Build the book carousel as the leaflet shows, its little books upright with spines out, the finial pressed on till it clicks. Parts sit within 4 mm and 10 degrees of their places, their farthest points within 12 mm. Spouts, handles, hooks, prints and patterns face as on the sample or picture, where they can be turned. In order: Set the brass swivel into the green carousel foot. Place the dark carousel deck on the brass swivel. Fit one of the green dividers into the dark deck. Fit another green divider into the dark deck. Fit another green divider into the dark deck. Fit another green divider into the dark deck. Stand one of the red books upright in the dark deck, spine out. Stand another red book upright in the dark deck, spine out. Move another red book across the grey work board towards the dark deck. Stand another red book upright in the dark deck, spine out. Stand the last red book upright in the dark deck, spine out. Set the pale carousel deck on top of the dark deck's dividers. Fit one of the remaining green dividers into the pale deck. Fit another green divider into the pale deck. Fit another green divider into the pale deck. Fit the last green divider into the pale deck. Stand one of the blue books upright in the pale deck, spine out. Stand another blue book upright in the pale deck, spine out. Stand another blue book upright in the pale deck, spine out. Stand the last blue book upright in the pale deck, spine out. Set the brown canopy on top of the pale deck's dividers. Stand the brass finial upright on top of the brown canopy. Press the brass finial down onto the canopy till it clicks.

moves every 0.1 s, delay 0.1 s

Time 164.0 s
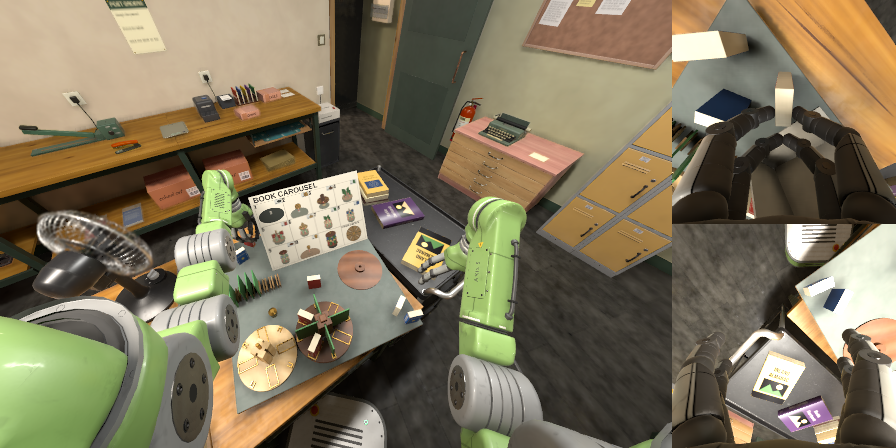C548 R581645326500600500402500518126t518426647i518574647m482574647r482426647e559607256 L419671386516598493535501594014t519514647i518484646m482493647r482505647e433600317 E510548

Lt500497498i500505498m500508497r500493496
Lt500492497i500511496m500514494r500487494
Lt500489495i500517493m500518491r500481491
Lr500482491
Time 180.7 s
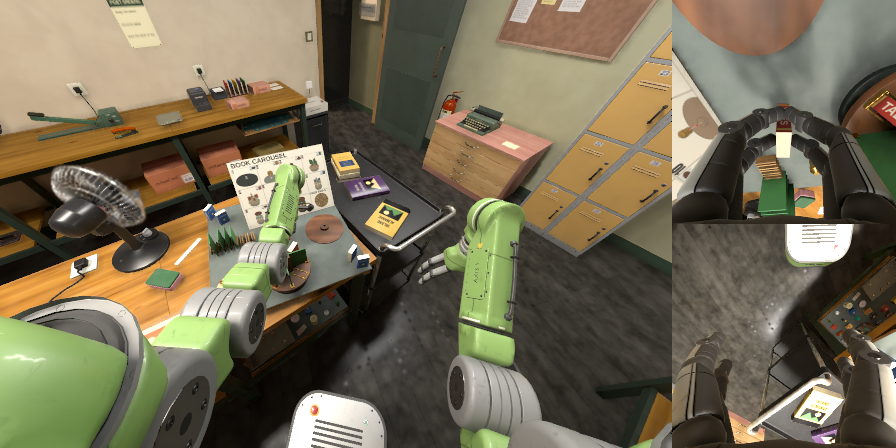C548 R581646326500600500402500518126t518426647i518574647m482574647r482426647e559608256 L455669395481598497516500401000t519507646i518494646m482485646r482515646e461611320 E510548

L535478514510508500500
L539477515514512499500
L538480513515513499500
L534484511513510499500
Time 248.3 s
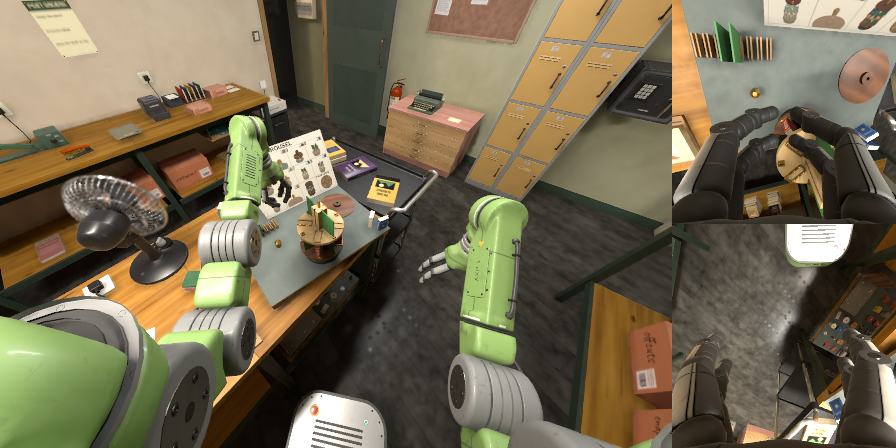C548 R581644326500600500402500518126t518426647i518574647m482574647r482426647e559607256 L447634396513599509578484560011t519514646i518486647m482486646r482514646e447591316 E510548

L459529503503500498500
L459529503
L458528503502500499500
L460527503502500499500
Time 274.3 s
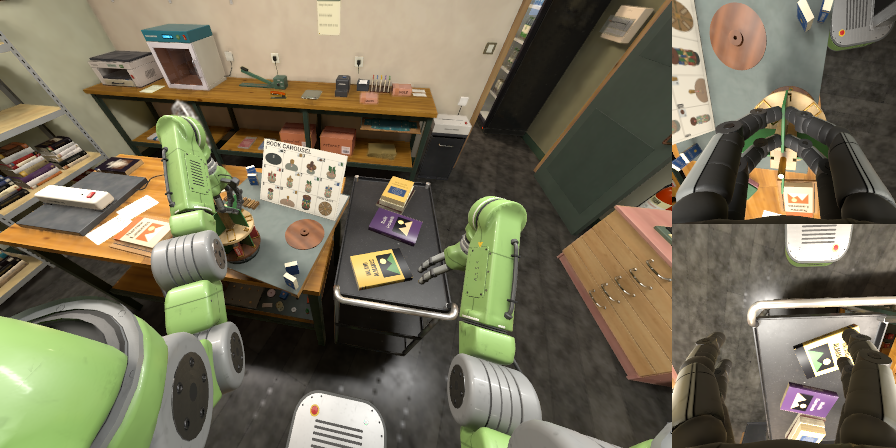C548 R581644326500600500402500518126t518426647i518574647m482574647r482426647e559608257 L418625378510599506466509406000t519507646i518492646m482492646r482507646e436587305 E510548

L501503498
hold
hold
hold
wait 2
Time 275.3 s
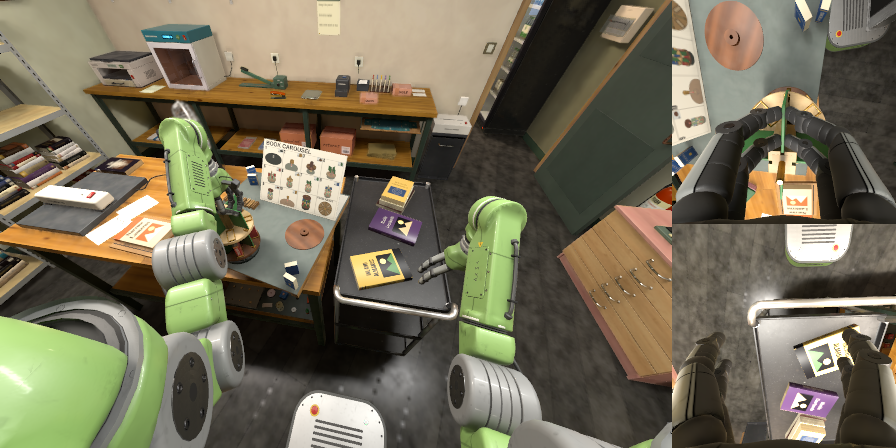C548 R581644326500600500402500518126t518426647i518574647m482574647r482426647e559608256 L418627378510599504466507406000t519507646i518492646m482492646r482507646e435587306 E510548

L497499500
L496499500
L498499499500500501500
L499499499501500502500
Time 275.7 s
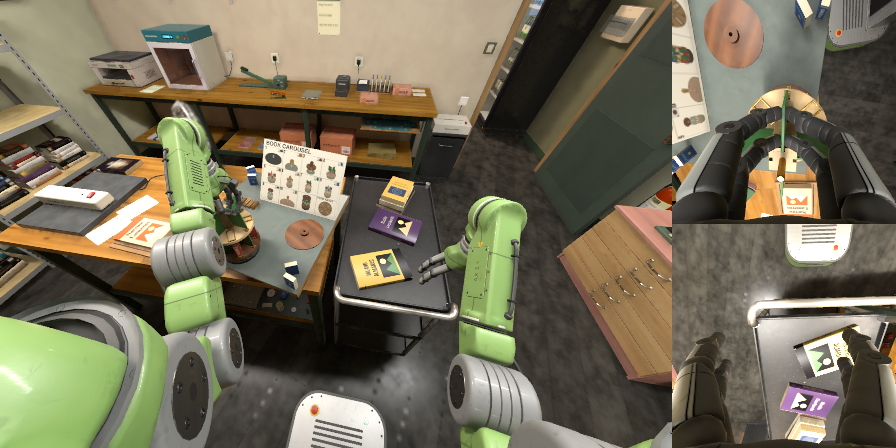C548 R581644326500600500402500518126t518426647i518574647m482574647r482426647e559608256 L417627379510599504466507406000t519507646i518492646m482492646r482507646e435587306 E510548

L501499499501500503500
L501499498501500503500
L501499498501500503500
L501499498501500503500
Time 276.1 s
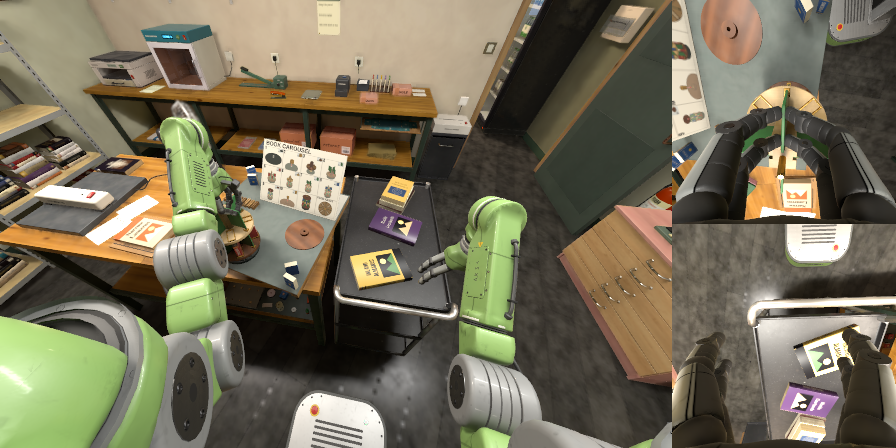C548 R581644326500600500402500518126t518426647i518574647m482574647r482426647e559608256 L416627379505600505466506406000t519507646i518492646m482492646r482507646e436588306 E510548

L501500499501500503500
L501501499501500502500
L500501498
L500502498
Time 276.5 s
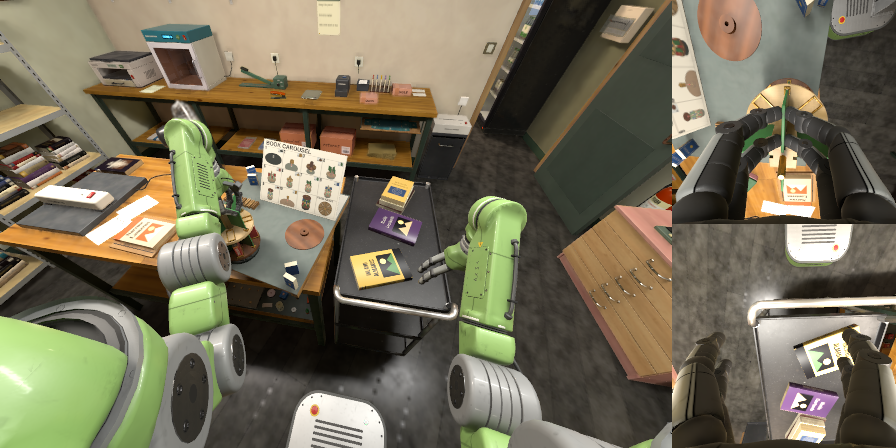C548 R581644326500600500402500518126t518426647i518574647m482574647r482426647e559608256 L416627379502600506465507406000t519507646i518492646m482492646r482507646e437590305 E510548

L500503499
L501504499
L501504498
L501504498
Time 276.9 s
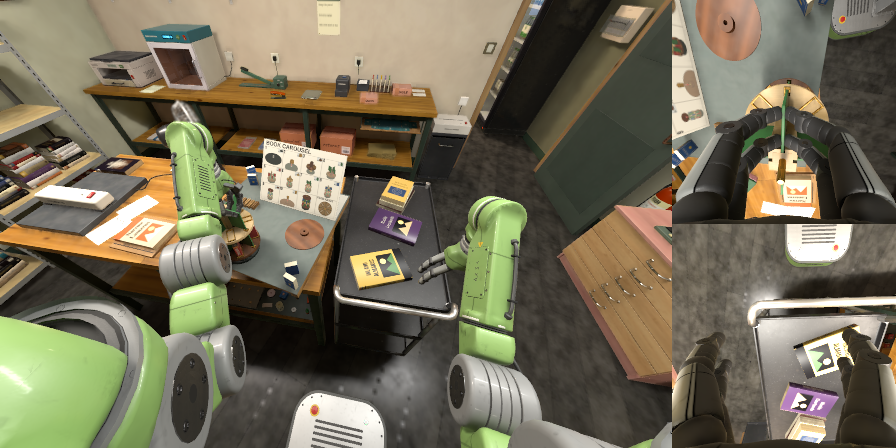C548 R581644326500600500402500518126t518426647i518574647m482574647r482426647e559608256 L416629379502600506465507406000t519507646i518492646m482492646r482507646e437591305 E510548

L500502499
hold
hold
Lt500492496i500512494m500510495r500489495
Lt500497499i500504499m500504499r500496499
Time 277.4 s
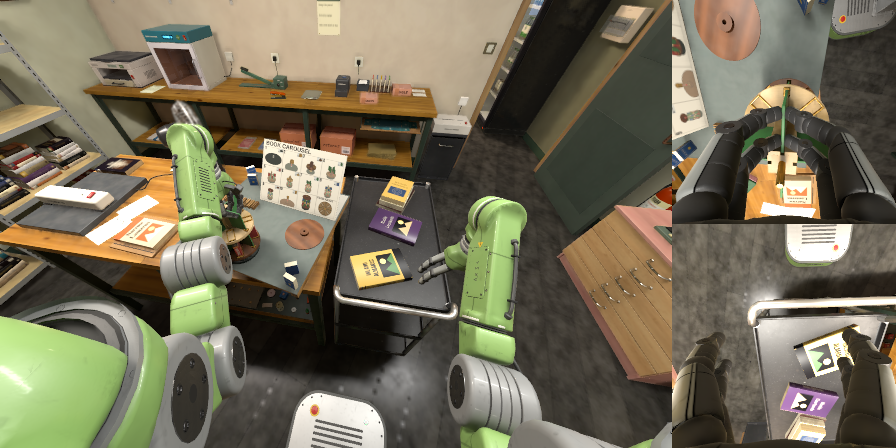C548 R581644326500600500402500518126t518426647i518574647m482574647r482426647e559608257 L416629379502600506465507406000t519507646i518491646m482491646r482507646e437591305 E510548

Lt500501500i500499500m500499500r500501500
Lt500501500i500499500m500499500r500501500
L501501498t500502500i500498500m500498500r500502500
Lt500502500i500498500m500498500r500502500
Lt500504500i500496500m500496500r500504500
Lt500504500i500497500m500497500r500504500
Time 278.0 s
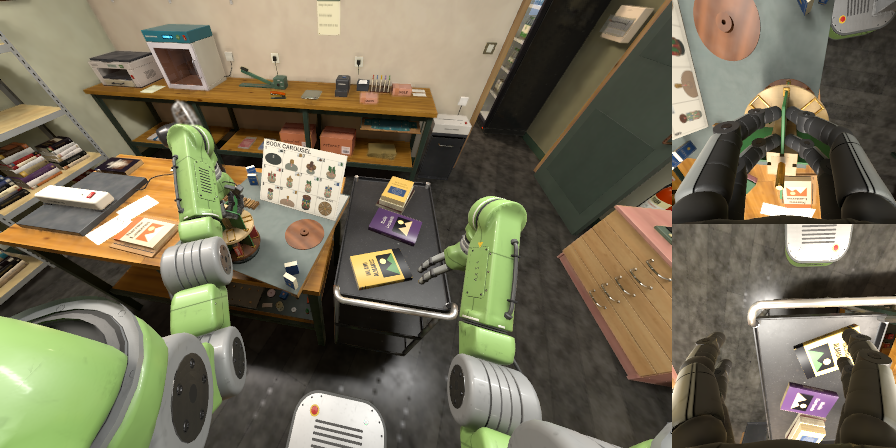C548 R581644326500600500402500518126t518426647i518574647m482574647r482426647e559608257 L416630379502600506465506406005t519510646i518489646m482489646r482510646e437592305 E510548

Lr500504500
Lt500502500
hold
Lt500501500m500499500
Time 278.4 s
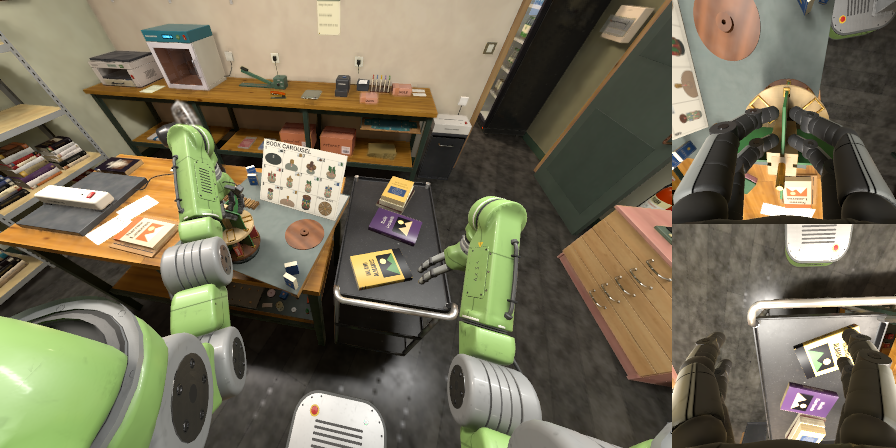C548 R581644326500600500402500518126t518426647i518574647m482574647r482426647e559608256 L416630379502600506465507406011t519513646i518487646m482486646r482514646e437592305 E510548

L500499499
Li500499500
hold
L501498498t500503500i500496500m500497500r500504500
L501491498t500508500i500492500m500492500r500508500
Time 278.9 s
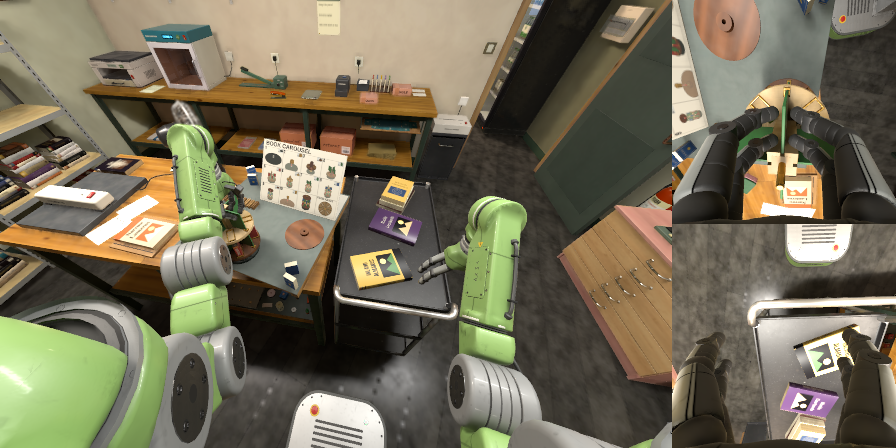C548 R581644326500600500402500518126t518426647i518574647m482574647r482426647e559608256 L416630379502600506465507406012t519514646i518486646m482486646r482514646e437592305 E510548

L501484499
L501484499
L504490497
L512496493501500500500
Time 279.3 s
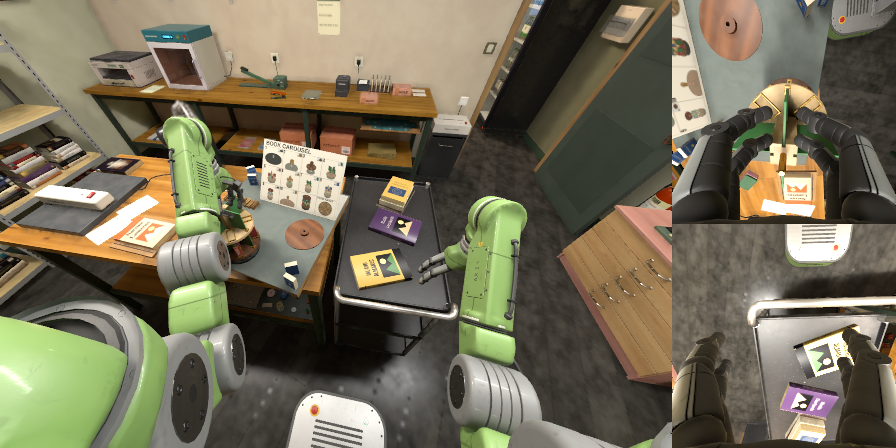C548 R581644326500600500402500518126t518426647i518574647m482574647r482426647e559608256 L417625379502600506465507406027t519522646i518478646m482478646r482521646e437588305 E510548

L522502490503500500500
L533509485508500501500
L541513481512499503500
L546517478512493504500
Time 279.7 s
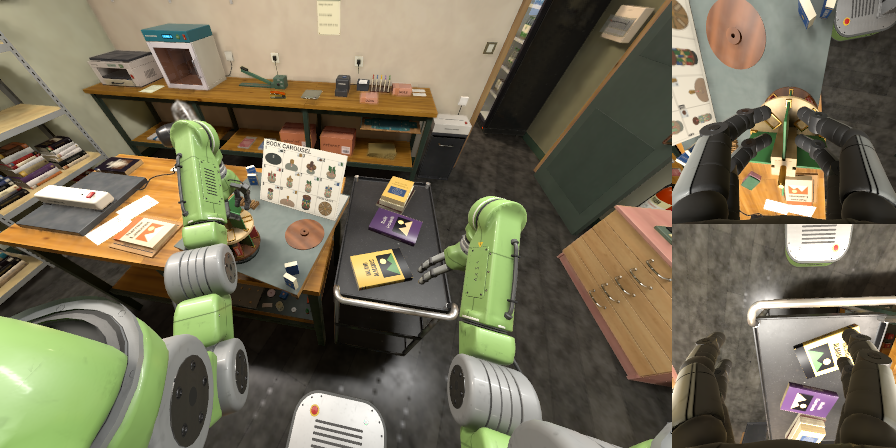C548 R581644326500600500402500518126t518426647i518574647m482574647r482426647e559608256 L427627374501599515465514407028t519522646i518478646m482478646r482522646e445599294 E510548

L547520478510487505500
L545525480505482506500e525530471
L543529483501478506500e523519479
L541532485496476506500e521511491
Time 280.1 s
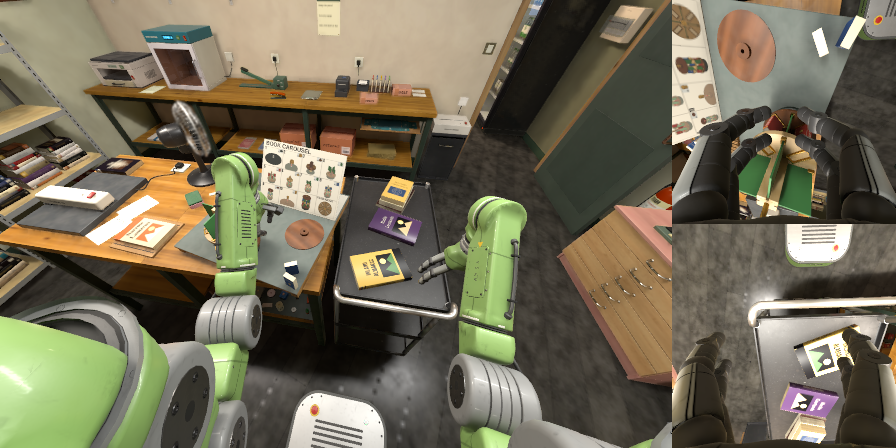C548 R581644326500600500402500518126t518426647i518574647m482574647r482426647e559608257 L446636367488596525483523404028t519522646i518478646m482478646r482522646e455613282 E510548

L538534485491477507500
L533535486487479508500
L528536486485481507500
L521531488488486505500
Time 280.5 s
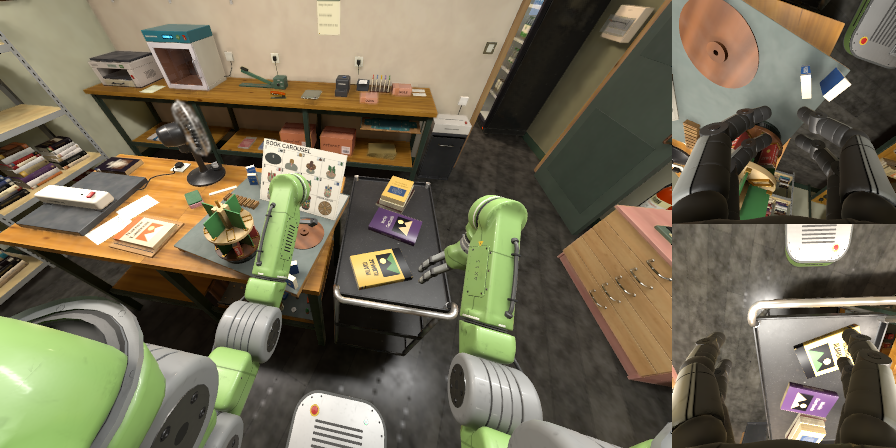C548 R581644326500600500402500518126t518426647i518574647m482574647r482426647e559607257 L461651360472596505514509401028t519522646i518478646m482478646r482522646e463613286 E510548

L514525491492492504500
L507518494496497502500
L502512496
L499508498500500499500
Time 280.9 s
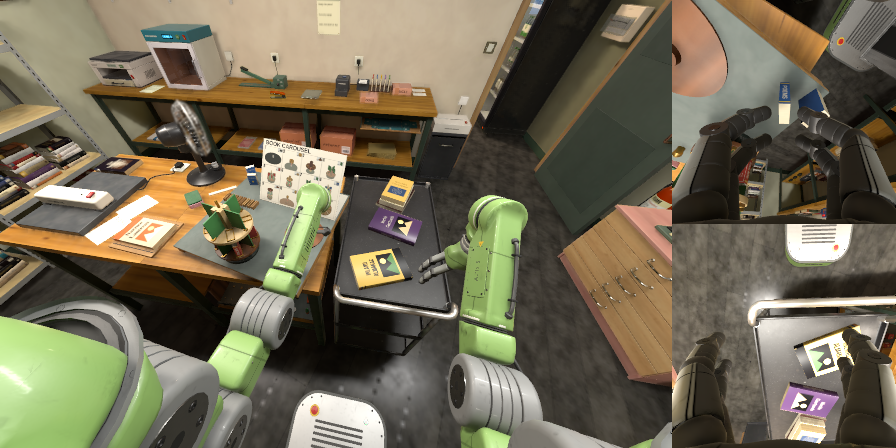C548 R581644326500600500402500518126t518426647i518574647m482574647r482426647e559607256 L466660357466594492524500403028t519522646i518478646m482478646r482522646e465613288 E510548

L499506499
hold
hold
hold
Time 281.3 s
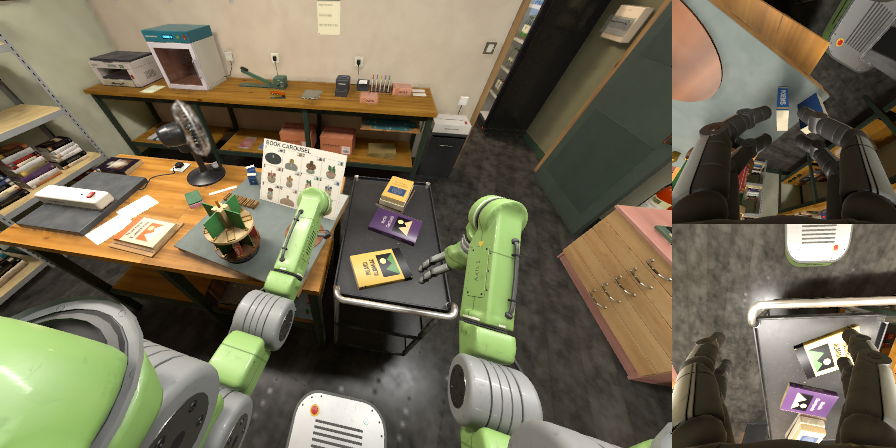C548 R581644326500600500402500518126t518426647i518574647m482574647r482426647e559607257 L466663357467594491524500403028t519522646i518478646m482478646r482522646e465615289 E510548

hold
hold
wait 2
L498500499
hold
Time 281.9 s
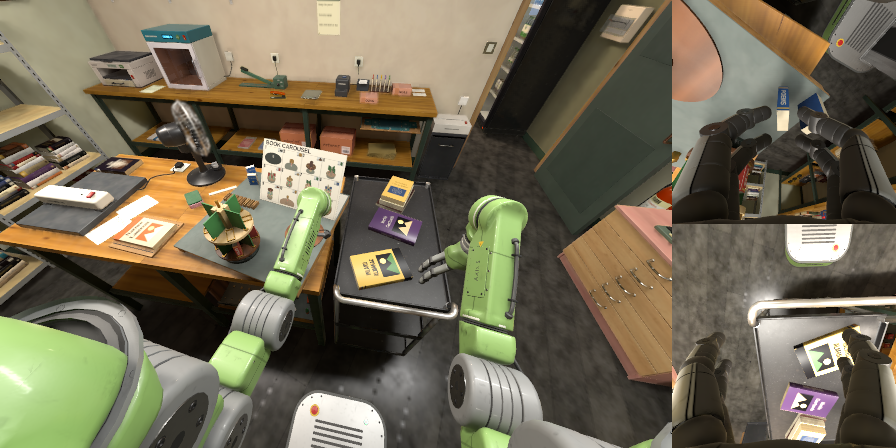C548 R581644326500600500402500518126t518426647i518574647m482574647r482426647e559607257 L466663357467594492524500403028t519522646i518478646m482478646r482522646e465615289 E510548

hold
hold
L499502499
L499506500
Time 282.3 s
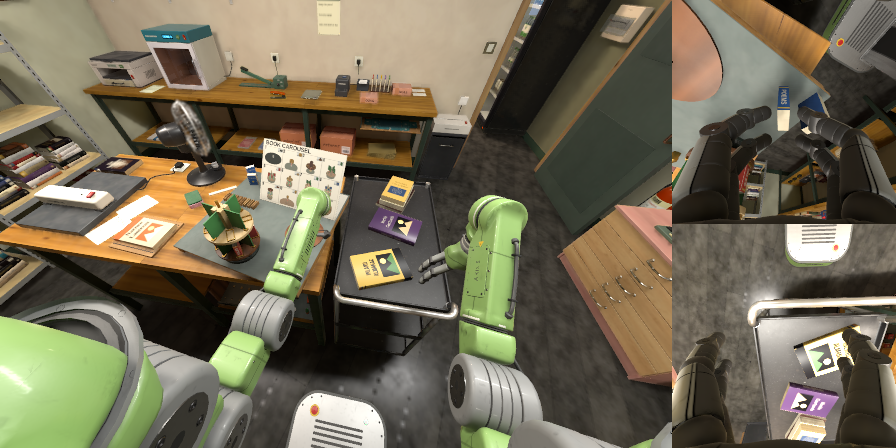C548 R581644326500600500402500518126t518426647i518574647m482574647r482426647e559607257 L466664357467594491524500403028t519522646i518478646m482478646r482522646e465616288 E510548

L499509500
L499510499
L499511499
L499511499
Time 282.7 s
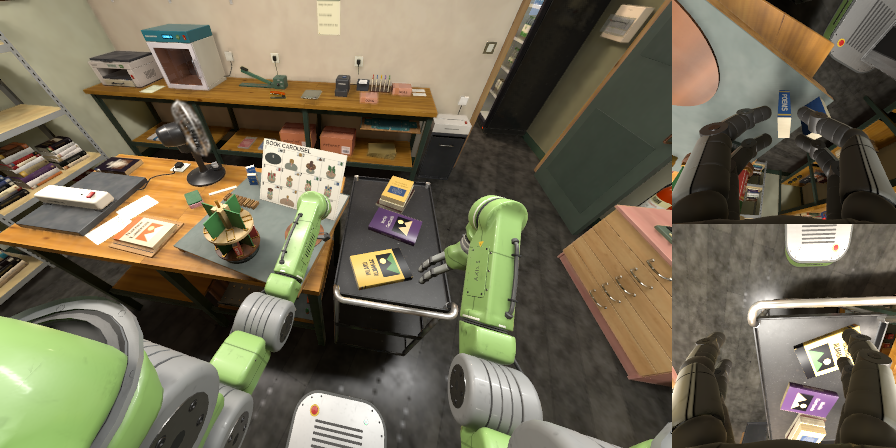C548 R581644326500600500402500518126t518426647i518574647m482574647r482426647e559607257 L465668357467594491524499403028t519522646i518478646m482478646r482522646e465619289 E510548

L500510499
L500510498
L500508499
L499506499
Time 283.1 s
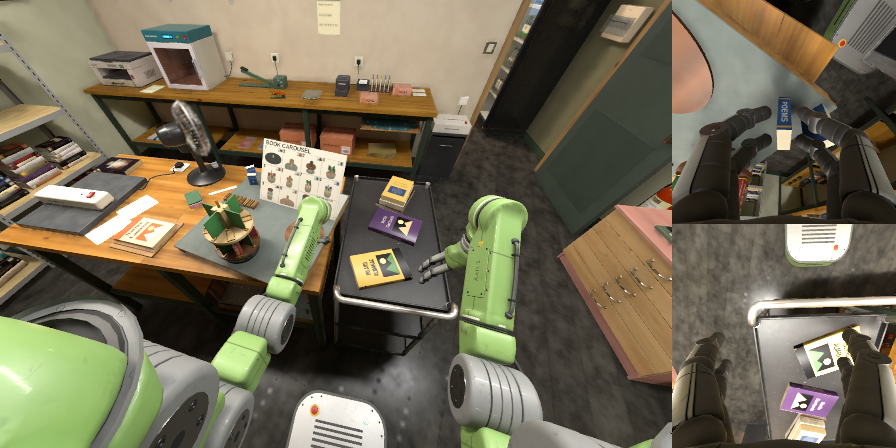C548 R581644326500600500402500518126t518426647i518574647m482574647r482426647e559607257 L465672357467594491524499403028t519522646i518478646m482478646r482522646e465621288 E510548

L499503499
hold
hold
Lt500496500i500504500m500504500r500495500
hold
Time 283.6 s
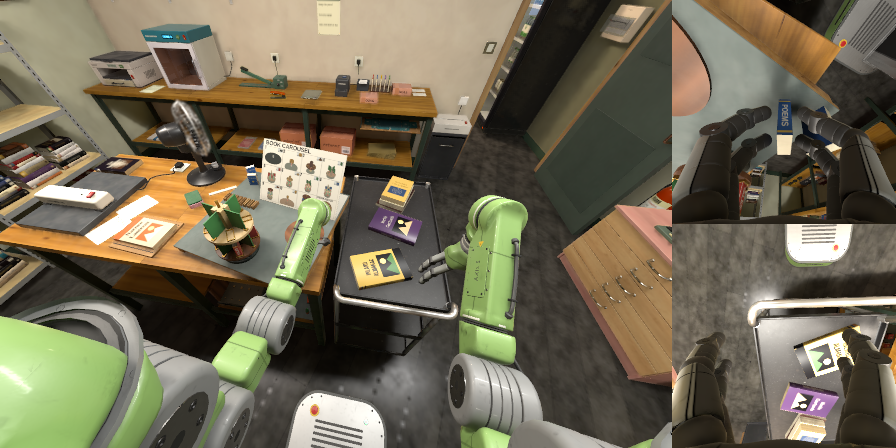C548 R581644326500600500402500518126t518426647i518574647m482574647r482426647e559607257 L465673357467594491524500403027t519521646i518479646m482478646r482521646e465622288 E510548

Lt500496500m500504500
Lt500496500i500504500m500504500r500495500
Lt500496500m500504500r500495500
Lt500496500i500504500m500504500r500495500
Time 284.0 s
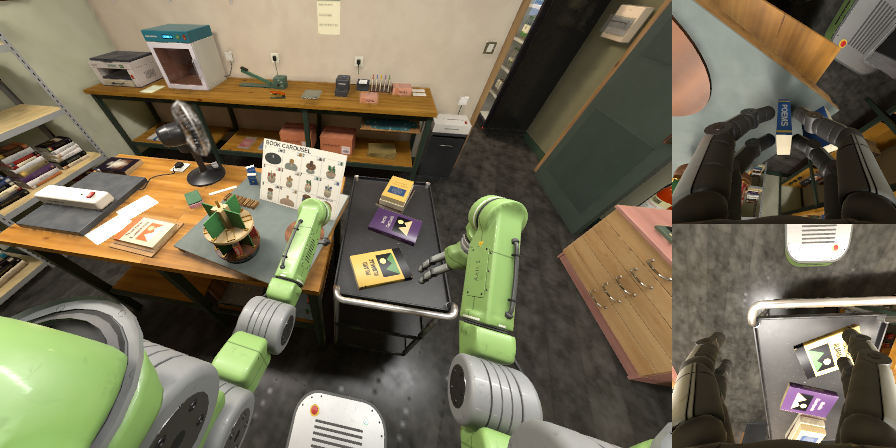C548 R581644326500600500402500518126t518426647i518574647m482574647r482426647e559607257 L465673357467594491524500403016t519516646i518483646m482483646r482515647e465622288 E510548

Lt500496500i500504500m500504500r500498500
Lt500496500m500499500r500500499
L500500499t500496501i500504501m500499500
Lt500496501i500504501
